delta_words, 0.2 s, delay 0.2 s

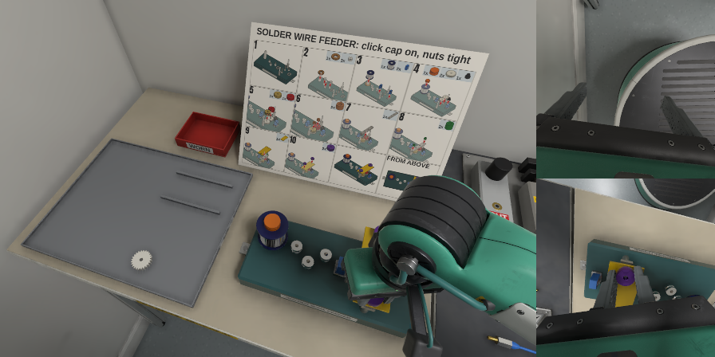R 137 466 135, 0 100 0, -100 0 -8, 25. L -438 1002 20, 4 99 15, 91 2 -41, 110. Camera 1434, -3 80 60, 100 3 0

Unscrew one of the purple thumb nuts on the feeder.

R near 1 ccw 54 close 25 L right 0 tipaway 0
